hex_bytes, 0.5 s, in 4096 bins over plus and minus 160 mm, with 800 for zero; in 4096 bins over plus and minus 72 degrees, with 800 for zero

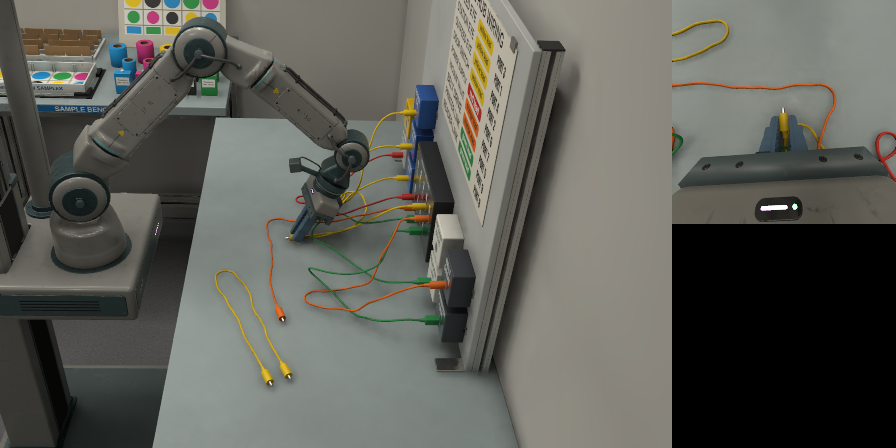R -40 949 1263, -47 88 -9, -21 -1 98, 13. Base. Camera 968, 3 59 81, 100 -4 0

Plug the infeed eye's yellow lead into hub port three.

9948094BE874805729FFF800800800
